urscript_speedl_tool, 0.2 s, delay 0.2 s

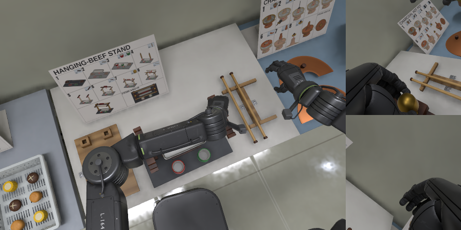R 316 674 316, -12 94 32, -31 -34 89, 48, tips 7 9 104, 18 70 105, 3 70 105, -10 69 102, -23 71 91. L 176 761 236, 26 96 -4, -15 0 -99, 23, tips 13 -23 104, 19 -59 107, 3 -58 108, -8 -34 55, -18 -33 50. Base. Camera 1047, 0 96 28, 100 0 0

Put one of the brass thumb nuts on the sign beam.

speedl(in_tool([0.000, 0.000, 0.000, 0.00, 0.00, 0.00]), a=5) # right
rq_move(102) # right
set_thumb([0.000, 0.000, 0.000]) # right
set_index([0.000, 0.000, 0.000]) # right
set_middle([0.000, 0.000, 0.000]) # right
set_ring([0.000, 0.000, 0.000]) # right
set_little([0.000, 0.000, 0.000]) # right
speedl(in_tool([-0.005, -0.001, 0.016, 0.00, 0.00, 0.00]), a=5) # left
rq_move(231) # left
set_thumb([0.000, 0.000, 0.000]) # left
set_index([0.000, 0.000, 0.000]) # left
set_middle([0.000, 0.000, 0.000]) # left
set_ring([0.000, 0.000, 0.000]) # left
set_little([0.000, 0.000, 0.000]) # left
set_base([0.000, 0.000, 0.00])
